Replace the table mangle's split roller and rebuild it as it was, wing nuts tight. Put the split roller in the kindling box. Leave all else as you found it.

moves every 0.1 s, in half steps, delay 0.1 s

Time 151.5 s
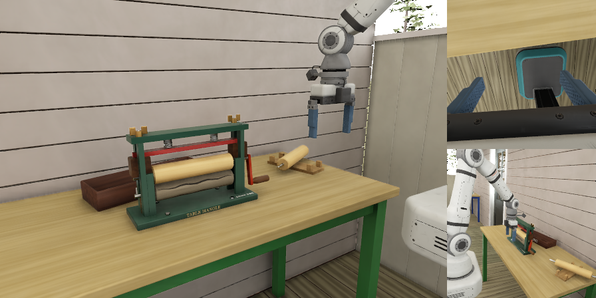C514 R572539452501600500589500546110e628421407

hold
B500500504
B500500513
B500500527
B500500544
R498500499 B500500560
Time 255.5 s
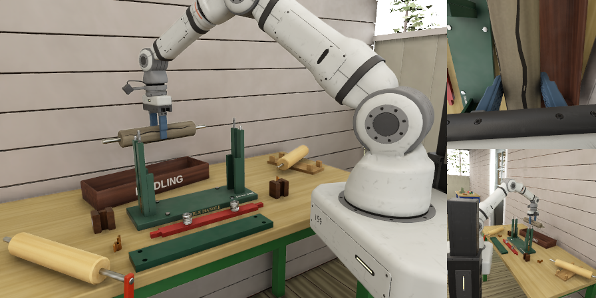C514 R447551495500600500438500578050e515459440

R449580545502494501500
R452580542500494500500
R458574537500494500500
R472556527
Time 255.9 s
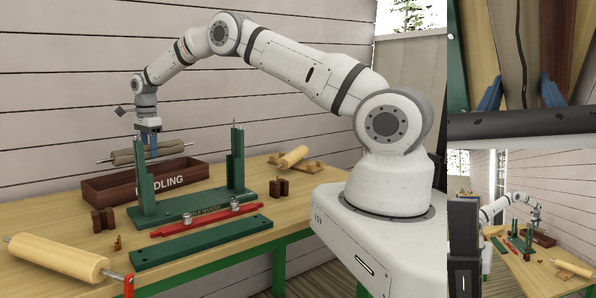C514 R437568504501600500434501575050e506480448

R484534516502498501500
R493512507
R499502502
hold
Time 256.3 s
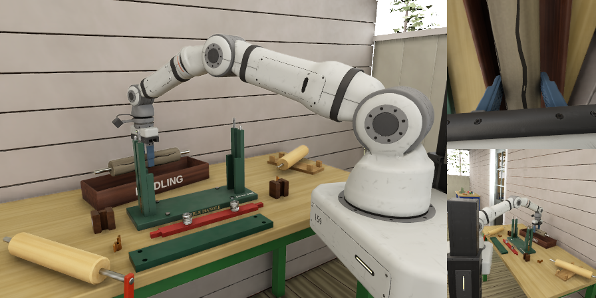C514 R435573506500600500434500575050e504487450

hold
hold
hold
R503508502
R507522505
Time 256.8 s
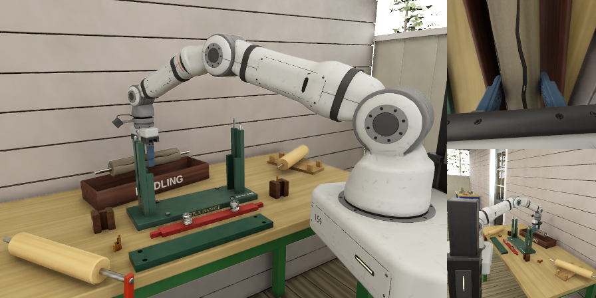C514 R435574506500600500434500575050e504487450

R508542506
R508552506
R505554503
R502546501
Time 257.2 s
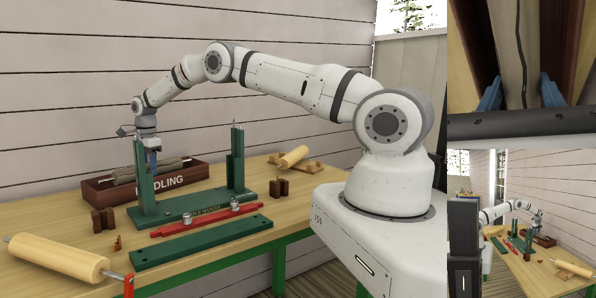C514 R436585507500600500434500575050e504492451

R500530500
R500518500
R500506500
hold
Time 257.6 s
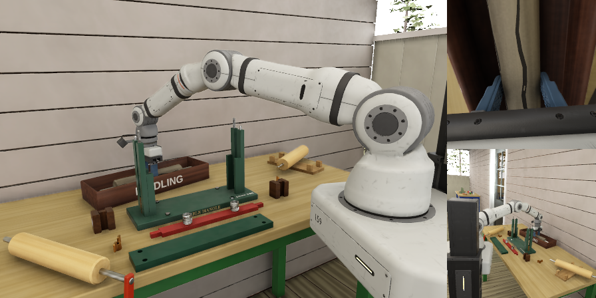C514 R436590507500600500434500575050e503496452

hold
R500500500500500500516
hold
hold
hold
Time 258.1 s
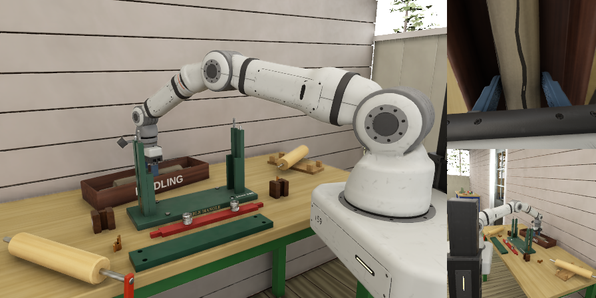C514 R436590507500600500434500575062e503496452

hold
hold
R501486498
R501470498
R502444501
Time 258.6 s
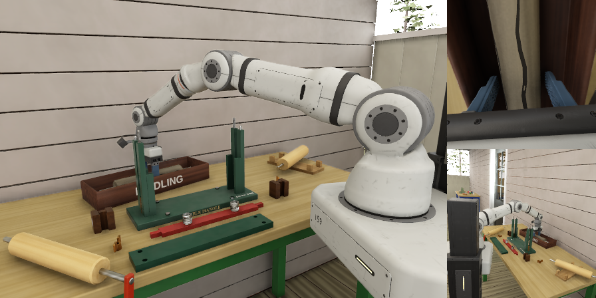C514 R436589507500600500434500575066e503495452

R508428503
R533430513500498500500
R559442524500496500500
R583458535500494500500
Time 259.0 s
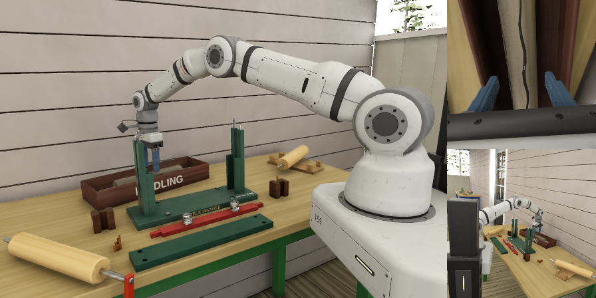C514 R439576508500600500433500574066e506485451

R592470539500494500500
R598480541500494500500
R600486542500494500500
R600490545501494498500
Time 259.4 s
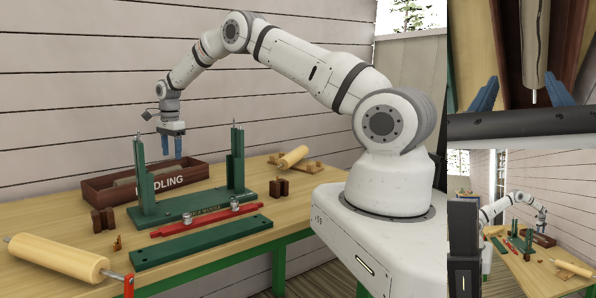C514 R461569517499600500430499571066e520470455

R600492545501494498500
R600496542498494499500
R600496542498496499500
R600498542501496498500
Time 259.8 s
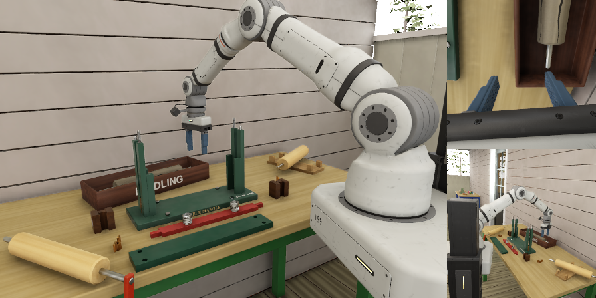C514 R479568525499600500427499568066e528465458

R600498542501494498500
R602500543500494500500
R600500545500494500500
R600502542500494500500
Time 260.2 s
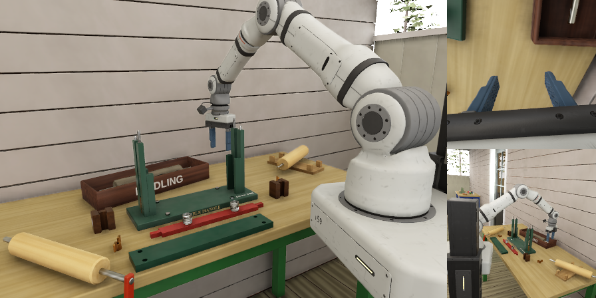C514 R501567534500600500424500565066e539462463

R600504542501494498500
R600504542501494498500
R600504542500494500500
R600504542500494500500
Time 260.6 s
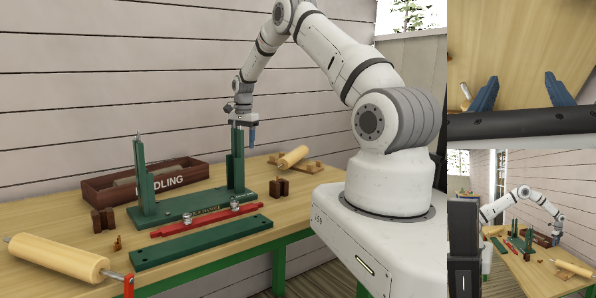C514 R525568544500600500421499561066e553462468

R600506542
R600506542501496498500
R600508542501494498500
R599510543500494500500
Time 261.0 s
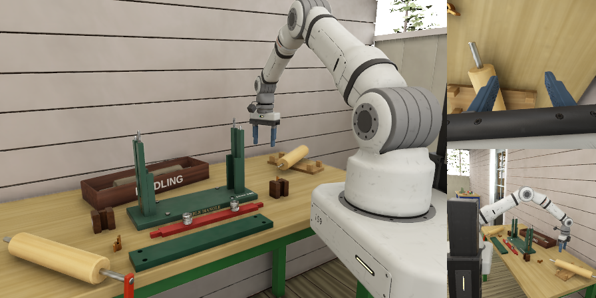C514 R544569552499600500419499559066e561464472

R599510543500494500500
R594512540501494498500
R584512536501494498500
R562512526
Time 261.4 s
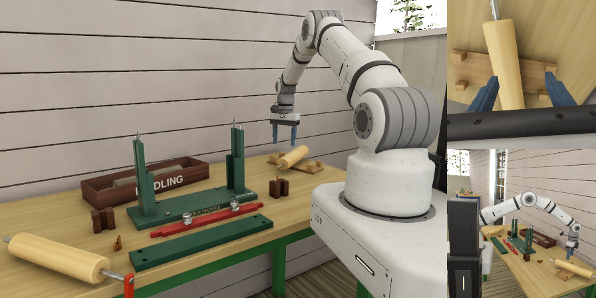C514 R565571561499600500416499555066e572470477

R539510517500498500500
R517504507
hold
hold
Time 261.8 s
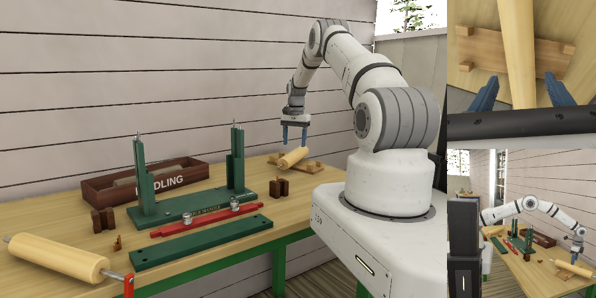C514 R575573565500600500415500553066e577475480

hold
hold
R502516501
R502532504
R501550503
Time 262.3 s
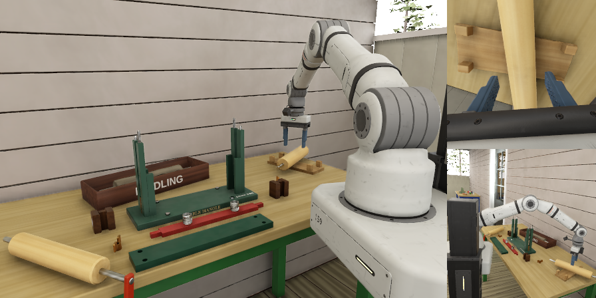C514 R575576565500600500415500553066e577476480

R499558502
R500554500
R500540500
R500520500
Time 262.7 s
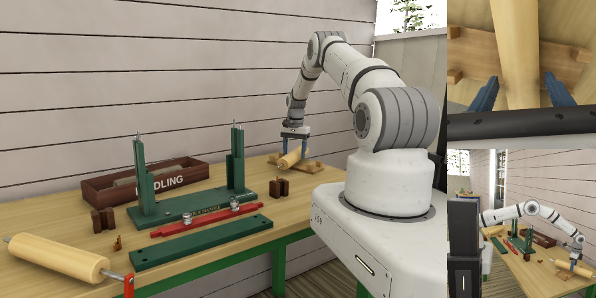C514 R575587565500600500415500553066e577482483

hold
hold
R500500500500500500474
hold
hold
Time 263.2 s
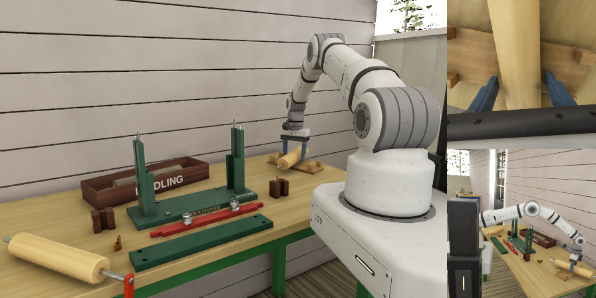C514 R575589565500600500415500553066e577484484

hold
hold
hold
hold
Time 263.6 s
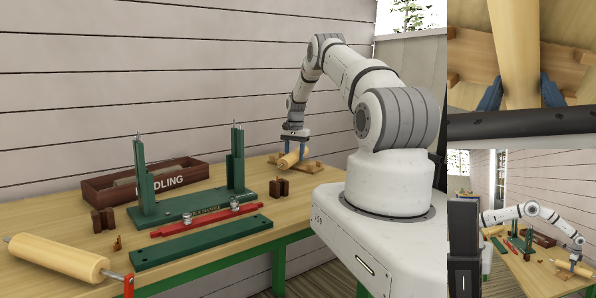C514 R575589565500600500415500553050e577484484

hold
R500484500
R498464499
R496432495
R489406488500502500500
R477394477500504500500
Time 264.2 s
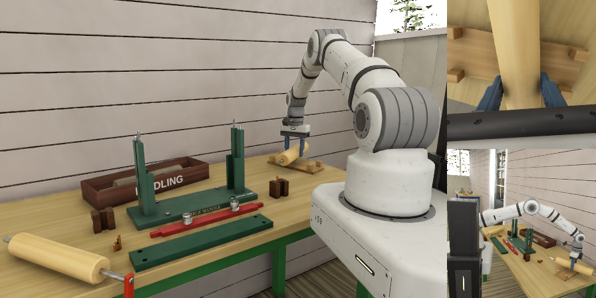C514 R574579564500600500415500553050e576476480

R468396466500506500500
R459402457500506500500
R453408451500506500500
R448414445500506500500
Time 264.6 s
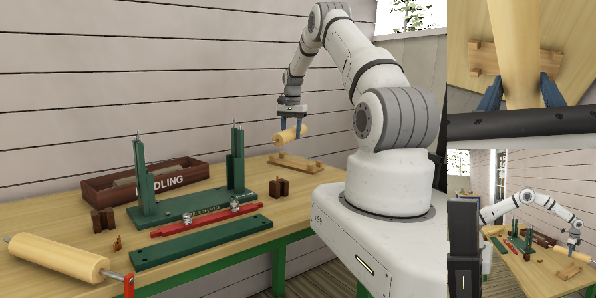C514 R567558557500600500418499557050e572459470

R441420440500508500500
R439426437500510500500
R438430435497510501500
R434436433497508501500
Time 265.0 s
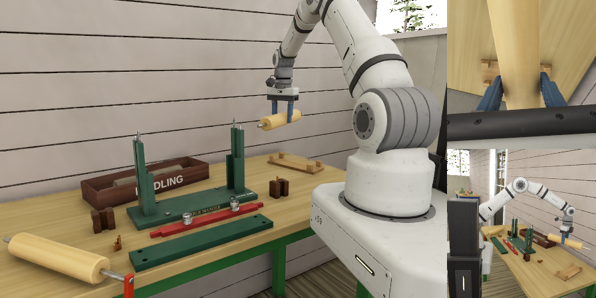C514 R556544546500600501421499561050e568448460

R432440429499508502500
R429444427500510500500
R429448427500510500500
R427454426500510500500
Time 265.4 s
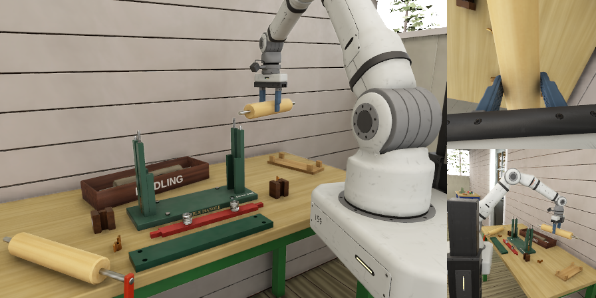C514 R542531531500600501426500567050e564438447

R428458424499510502500
R427460423499510502500
R424464424499510502500
R422468422498510499500
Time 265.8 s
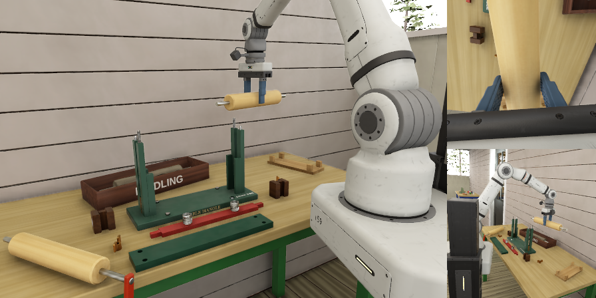C514 R524522513500600501432499573050e559429431

R423472421498512499500
R423478421499512502500
R425484419499510502500
R422490420499510502500
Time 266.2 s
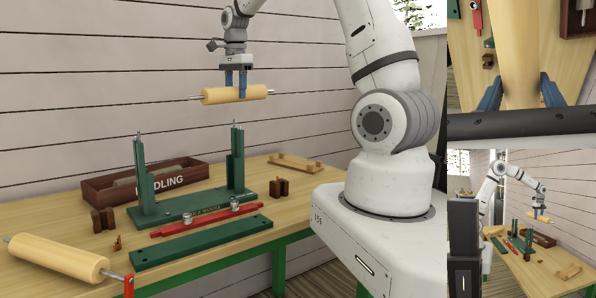C514 R510517499500600501437500578050e557427424

R420496418499510502500
R422506420500512500500
R425518422500512500500
R429538430499510502500
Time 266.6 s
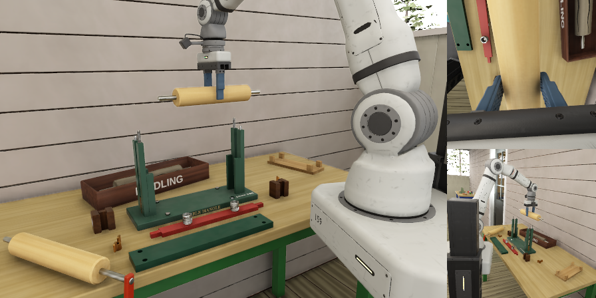C514 R491517479500600501445499584050e551426416

R438558438499508502500
R456576458
R475584476500502500500
R490570490
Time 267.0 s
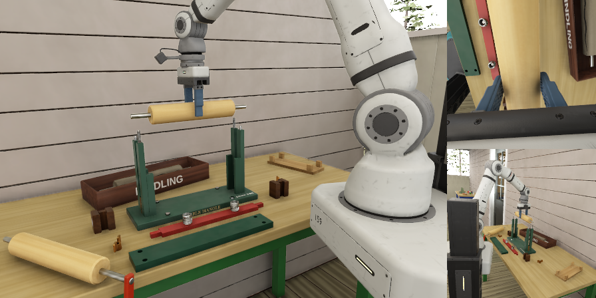C514 R479531468500600501449499586050e543429417

R497544498
R500518500499500502500
hold
R502498501
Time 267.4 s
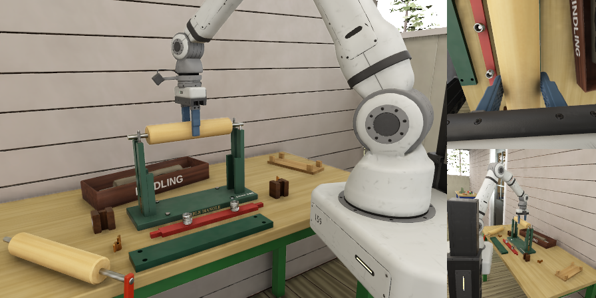C514 R479540467500600500450500586050e541430419

hold
hold
R502500501
R503508502
R502524501
